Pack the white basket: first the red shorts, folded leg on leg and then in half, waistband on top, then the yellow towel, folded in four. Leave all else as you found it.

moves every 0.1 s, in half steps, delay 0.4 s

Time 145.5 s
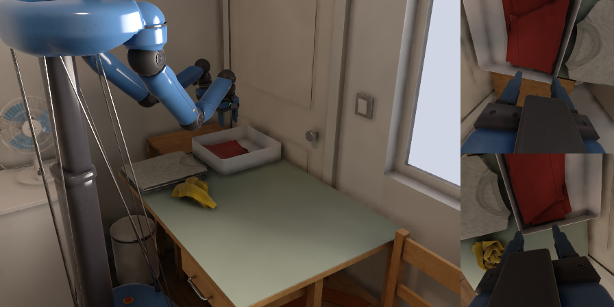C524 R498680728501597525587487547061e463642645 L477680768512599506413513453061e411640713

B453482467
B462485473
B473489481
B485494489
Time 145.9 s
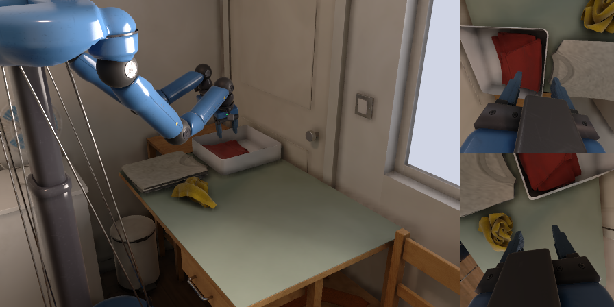C524 R497678689504596526592486537061e454642614 L480678731513599506408514464061e409640688

hold
hold
hold
hold
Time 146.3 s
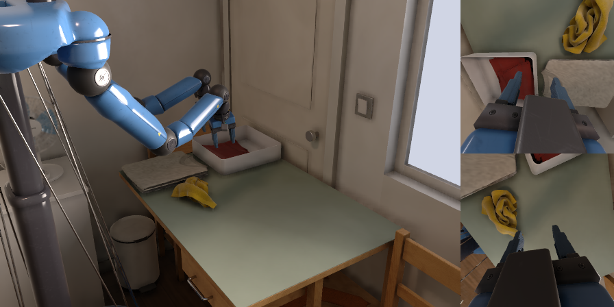C524 R494678666506596526594486530061e445642592 L480678709514599505406514470061e406640668

hold
hold
hold
hold
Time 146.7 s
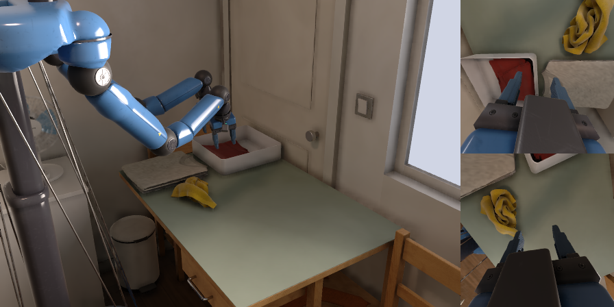C524 R495679668506597525594486530061e444642590 L481679710513599504405514471061e406640668

hold
hold
R499506497498494499500 L494506495500498500500
R494512490498488499500 L485510486499496502500
